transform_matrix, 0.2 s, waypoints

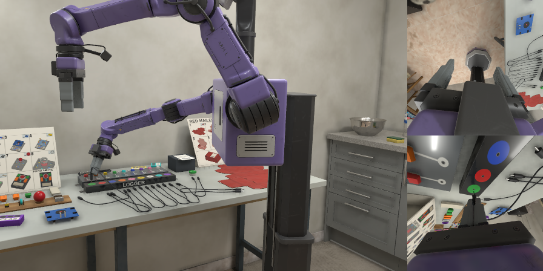R 623 -468 86, 29 47 -84, -86 51 -1, 5. L 537 151 429, 0 0 -100, 0 -100 0, 94. Base. Camera 283 1118 503, -10 -98 -16, -100 9 1
right matrix: -0.426 -0.858 0.286 0.623 -0.718 0.513 0.470 -0.468 -0.550 -0.005 -0.835 0.086; gripper: 0.005
left matrix: 1.000 0.000 0.000 0.537 0.000 -1.000 0.001 0.151 0.000 -0.001 -1.000 0.429; gripper: 0.094
base: 0.000 0.000 0.000

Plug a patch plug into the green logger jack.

right matrix: -0.426 -0.858 0.285 0.623 -0.719 0.513 0.470 -0.469 -0.549 -0.005 -0.836 0.085; gripper: 0.000
